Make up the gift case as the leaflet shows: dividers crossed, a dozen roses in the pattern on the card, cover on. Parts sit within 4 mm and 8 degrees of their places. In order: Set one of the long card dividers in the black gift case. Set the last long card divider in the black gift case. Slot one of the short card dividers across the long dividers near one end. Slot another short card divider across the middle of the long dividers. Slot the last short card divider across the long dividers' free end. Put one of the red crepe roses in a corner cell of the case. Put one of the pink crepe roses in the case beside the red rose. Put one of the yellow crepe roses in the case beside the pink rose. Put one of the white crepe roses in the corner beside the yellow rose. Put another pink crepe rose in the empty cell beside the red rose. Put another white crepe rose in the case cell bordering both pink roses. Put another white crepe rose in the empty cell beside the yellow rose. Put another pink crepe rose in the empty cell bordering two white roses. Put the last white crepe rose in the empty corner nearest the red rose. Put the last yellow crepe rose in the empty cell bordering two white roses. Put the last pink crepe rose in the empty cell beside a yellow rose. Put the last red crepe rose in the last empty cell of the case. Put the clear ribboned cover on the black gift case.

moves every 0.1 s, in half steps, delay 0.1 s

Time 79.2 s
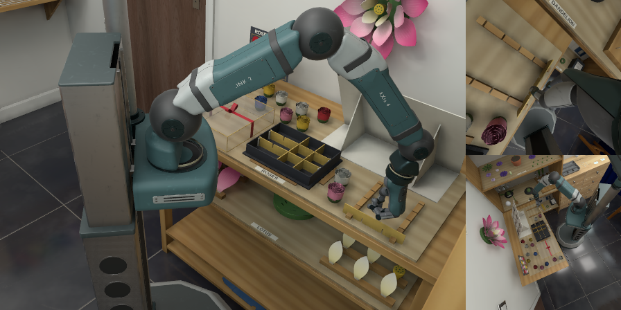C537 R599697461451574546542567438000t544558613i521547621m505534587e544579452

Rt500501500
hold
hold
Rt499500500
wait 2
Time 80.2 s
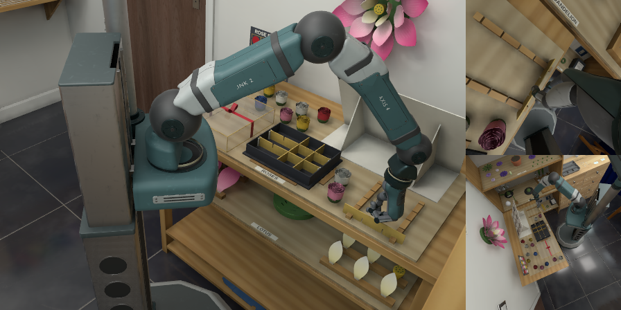C537 R599701461451574546542567438000t543559612i521547621m505533587e545581452

R500544500t500499500
R502532501
R502516504
hold
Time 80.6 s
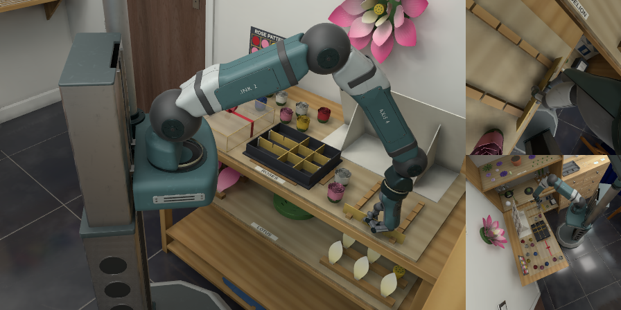C537 R599710461451573546542567438000t543559612i521547621m505533587e549587452

Rt500501500
hold
Rt493500501
hold
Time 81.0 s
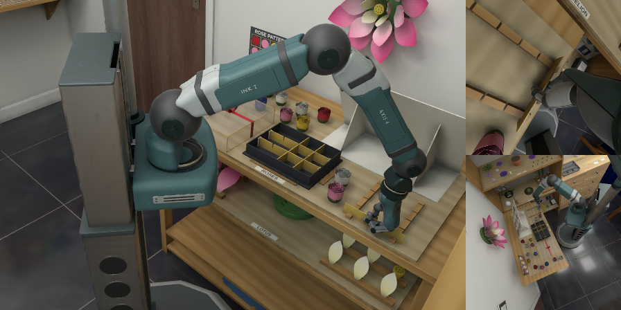C537 R599710461451574546542567438000t543559612i521547621m505533587e549587452

Rt493498502i499500499
Rt493497502
Rt493497502
Rt493497502i501500500
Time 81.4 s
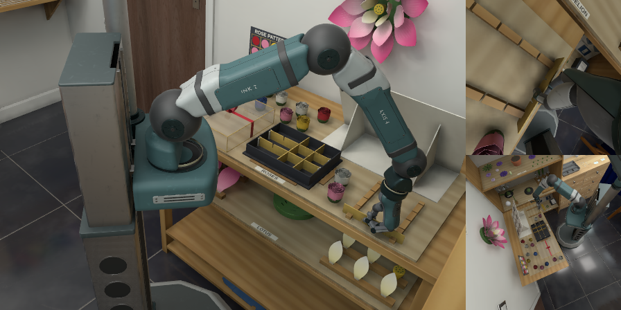C537 R599710461451574546542567438000t537558613i520547621m505533587e549587452

Rt493497502i501499500
Ri500498500
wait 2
R500484500
R500464500
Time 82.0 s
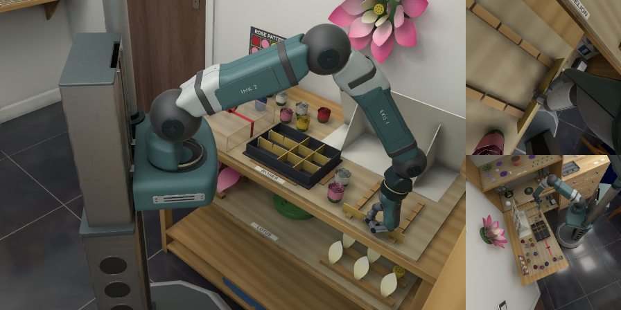C537 R599710461451574547542567438000t536557613i520546621m505533587e549587452

R500436500
R496422507500496500500
R482430527502486501500
R468452551502474501500
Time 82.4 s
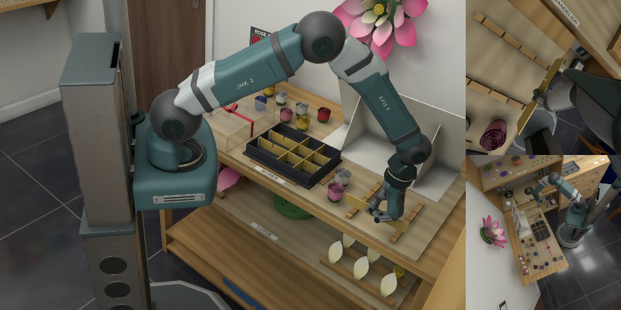C537 R599700461451574546542567438000t536556613i520546621m505533587e544580452

R458476568503466499500
R453492577503462499500
R452498578502460501500
R453500577502460501500
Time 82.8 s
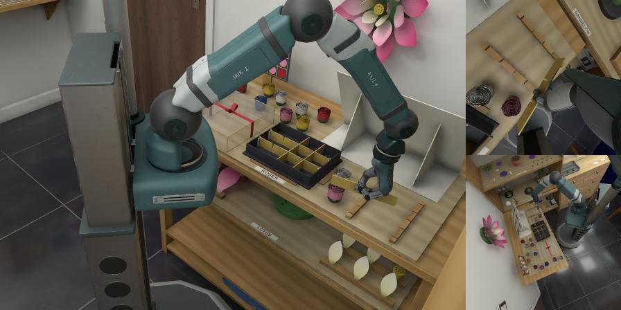C537 R590692474442573535555567451000t536556613i520546621m505533587e538573459

R454500575503460499500
R452500574503460499500
R455500573502460501500
R455500573502460501500
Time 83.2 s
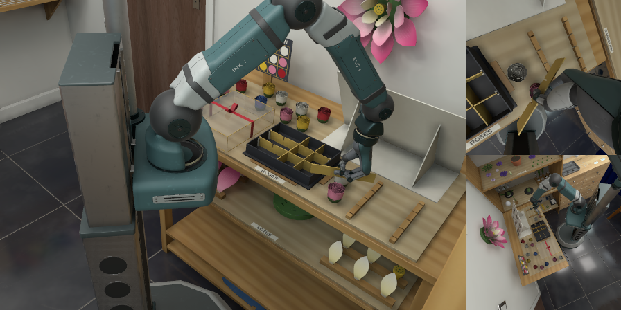C537 R580692490434573518567568470000t536556613i520546621m505533587e534570469

R456500571502462501500
R454498570502462501500
R455498569502460501500
R455500569502460501500
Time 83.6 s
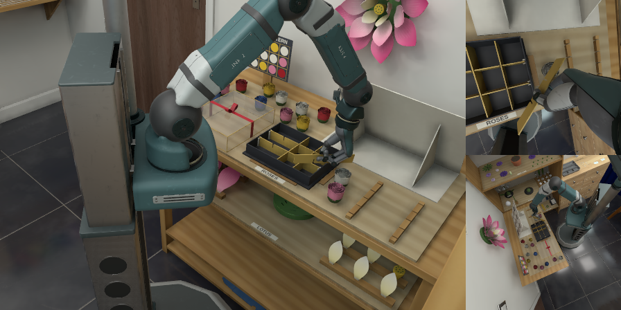C537 R570692505431572500572569491000t536556613i520546621m505533587e530569478

R457500570503460499500
R456500571503460499500
R454498570502460501500
R454500570502460501500
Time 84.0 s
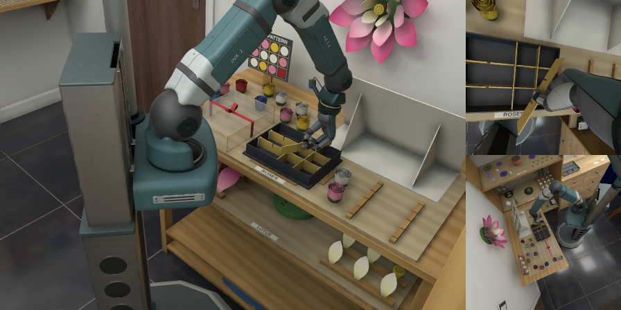C537 R560692519434572481571569514000t536556613i520546621m505533587e525570487

R454500570502462501500
R455500569502462501500
R459504562502466501500
R467508552502470501500
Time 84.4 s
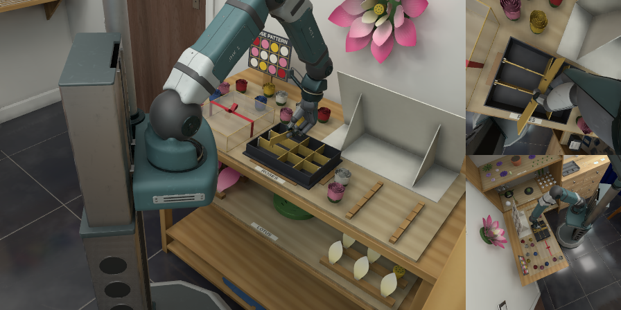C537 R552691532440572465565569532000t536556613i520546621m505533587e520571496

R481516528502482501500
R495522509
R501516498
hold
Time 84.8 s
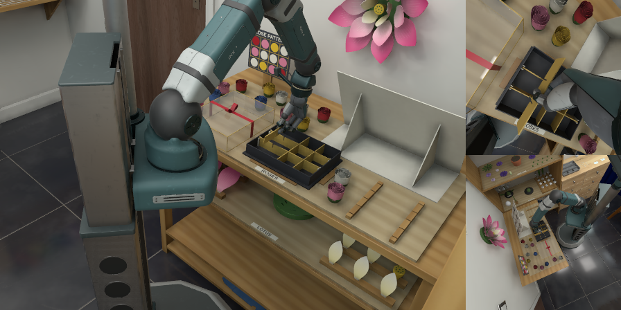C537 R546695541447572456557569544000t536556613i520546621m505533587e518575501

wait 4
R500500500
hold
hold
R498512503500498500500
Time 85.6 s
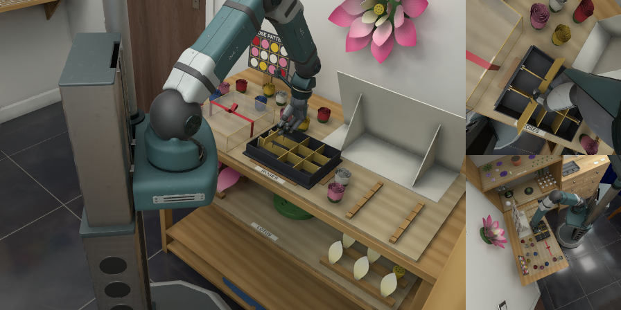C537 R546695541447572456558569543000t536556613i520546621m505533587e518575501

R495522504
R495526504
R499524502
R500526500
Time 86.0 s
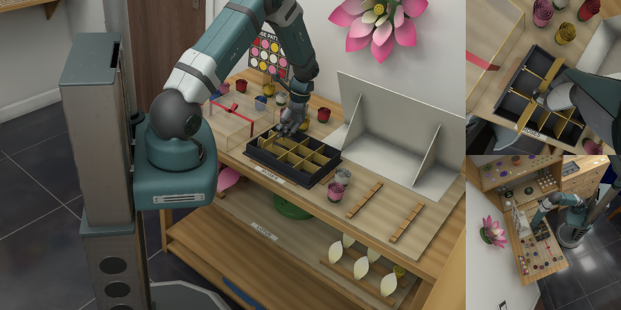C537 R546699542447572456557569544000t536556613i520546621m505533587e519577503

R500524500500500500500
R500520500
R500516500
R500512500
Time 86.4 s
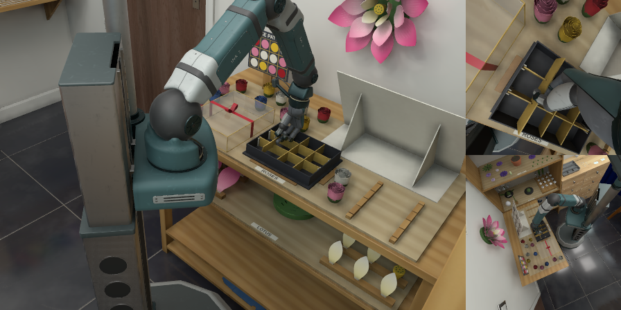C537 R546704542447572455557569544000t536556613i520546621m505533587e521580505

R499512502
Ri501502501
Rm500501502
Rt495499501m500502503
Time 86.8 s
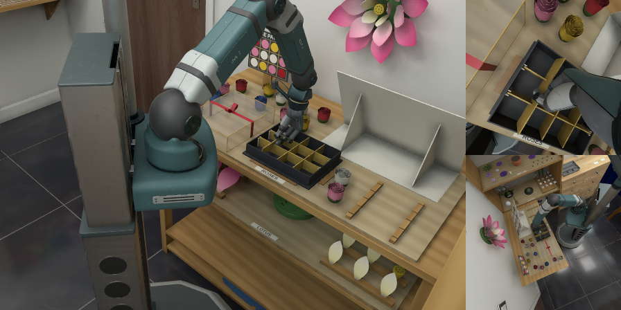C537 R545706542447573456558569544000t536556613i520546621m506532585e521581505

R500504500i501503500
Rm500502503
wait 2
Rt503491505i500500501m500502501
Rt502490505i500499500
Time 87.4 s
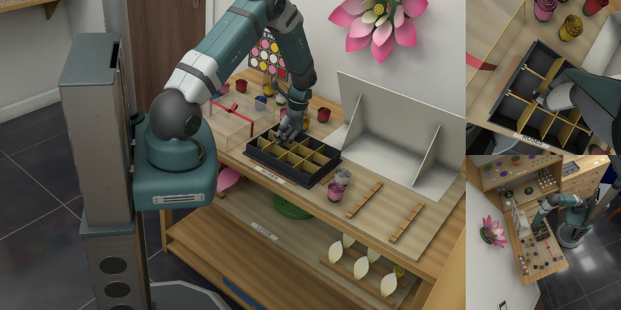C537 R545706541447573456558569544000t537556613i521546620m506532587e521581505

Rt500490505i500499500
Rt500493503i500501501m500503501
Rt500498501i500503502
Rt501504499i500504502
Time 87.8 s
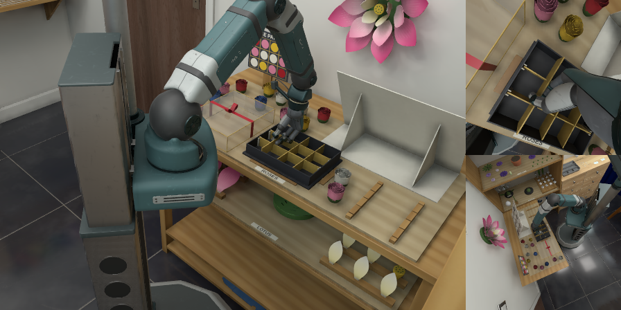C537 R545706542447573456558569544000t539545618i520546621m506532585e521581505

Rt502506498m500502504
Rt504504498
Rt505503498i501503500m500502504
Rt505501499m500502504
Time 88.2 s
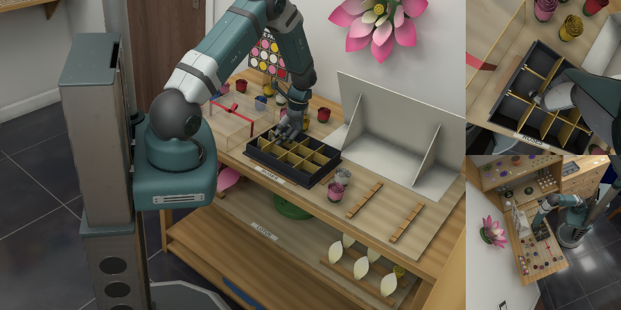C537 R545706542447573456558569544000t542550617i520547622m506532586e521581505

Rt505501499
Rt505500499i501502501
R502502501t505499499i500501501m500502501
R503494499t505499499i500499500
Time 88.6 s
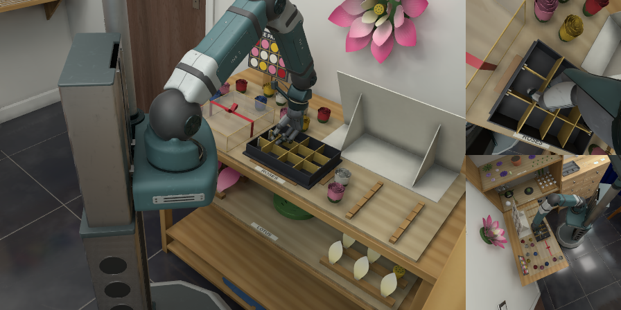C537 R545706541447573456558569544000t548550615i521547621m506532588e521581505

R505480499t505500498i499498500
R504452498t504501498
R501430498t501501499i500499500
R499434497i500501500
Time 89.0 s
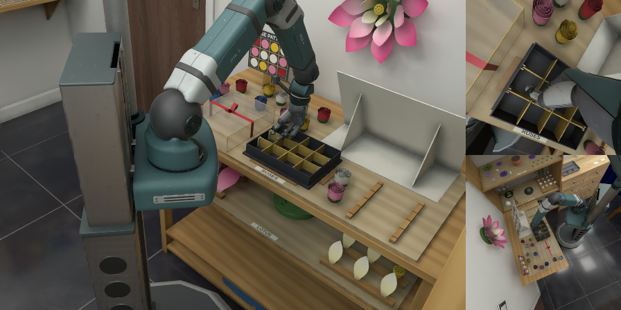C537 R546699541447572456557569544000t554550613i520546621m506534589e520578503

R500454500
R500478500t500501500
R500492500
hold
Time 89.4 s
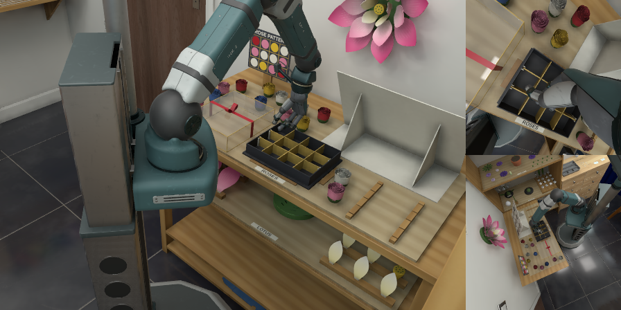C537 R546691541447572456557569544000t553551613i520547621m506534589e517572500

hold
Rt500499500
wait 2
Rt500498501i501503501
Rt495485508i500517506m500501498
Rt485464512i498537507m500504493
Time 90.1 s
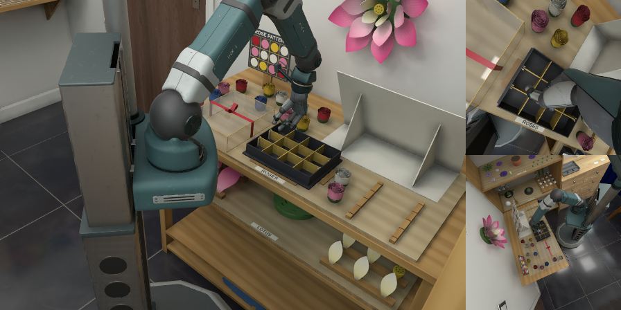C537 R546691541447572456557569544000t553549614i521549622m506534588e517573500

Rt477450509i498549502m500506491
Rt475453502i495540496m500506492
Rt482469498i496522495
Rt483486497m500502497
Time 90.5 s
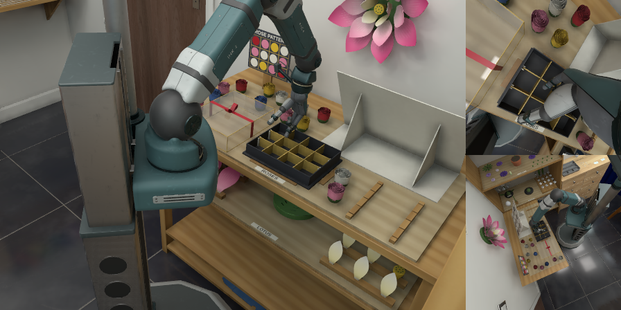C537 R546691541447572456557569544060t528496625i517601625m506541578e517573500

Rm500502497
Rt494499499
hold
hold
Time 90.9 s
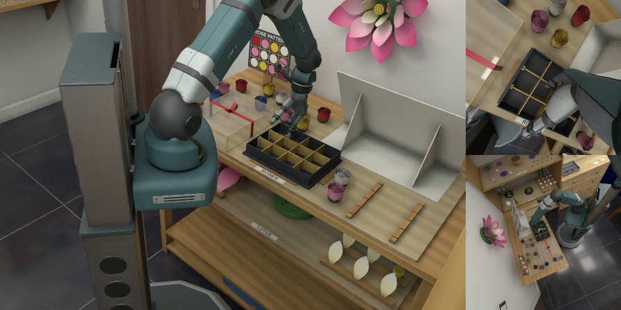C537 R546691541447572456557569544071t515488623i515605624m506543575e517573500

R502498501t500502501i500498501
R506498506503496499500t500518502i500482502
R511498516506492497500i500483502
R522498529512484491500i500488500
R531496542517478487500t500509499i500491499
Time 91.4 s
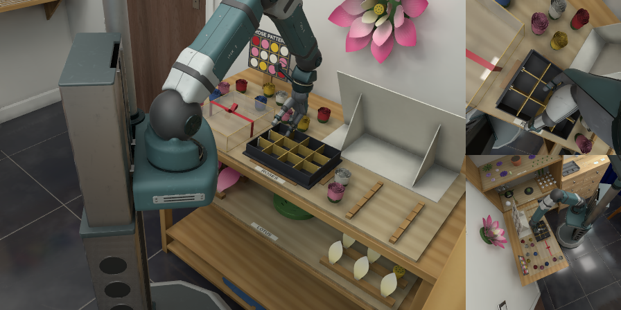C537 R547691543449573455557568547050t516502625i515590626m506543575e517573500

R536498549518474485500t500502500i500498500m500500499
R538498550519472483500t500508500i500492500m500500497
R538498550518472481500t500502500i500498500m501500500
R538498550518474481500t500506500i500494500m500500499
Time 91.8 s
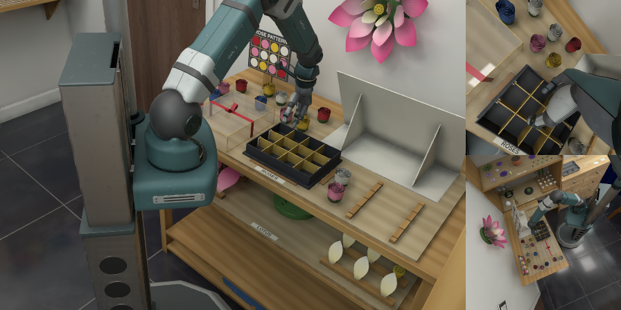C537 R554691551462582457554557562041t516508625i515585625m506543574e517574502

R538500550517474480500t500499500i500499500m500500501
R538500550517474480500t499500500i500501500
R538500550515474479500t500499500m500500501
R538500550516474477500
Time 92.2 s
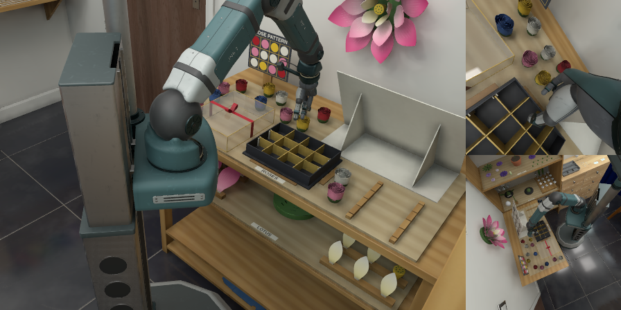C537 R564691563485592463546540580035t515512625i515580625m506543573e518577504

R536500549516474477500
R536500549514474476500
R537502547512474475500
R539502548513476473500
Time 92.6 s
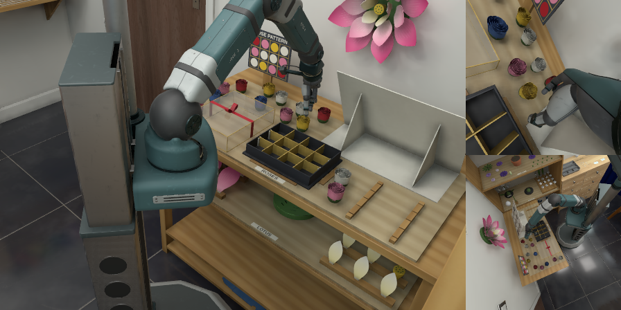C537 R573691574506596472535524591036t515512625i515581625m506543574e518580506

R538502550513476473500
R538502550512478472500
R538502550512478472500
R539504548513478470500
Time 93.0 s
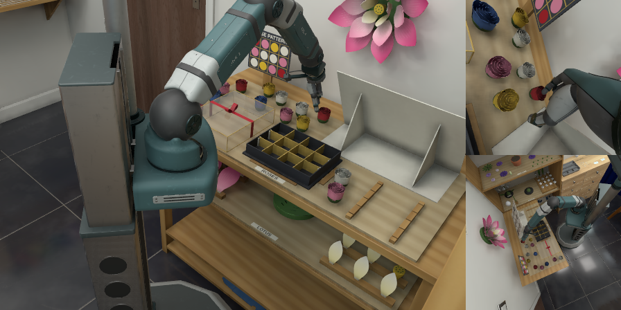C537 R582691585529594483521511597036t515512625i515581625m506543574e520585509

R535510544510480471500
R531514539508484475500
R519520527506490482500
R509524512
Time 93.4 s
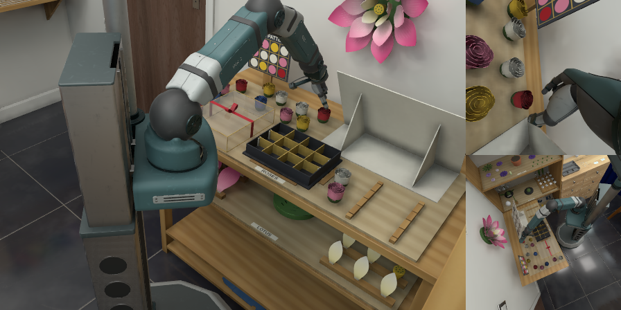C537 R589692594547588494510502600036t515512625i515581625m506543574e522592513

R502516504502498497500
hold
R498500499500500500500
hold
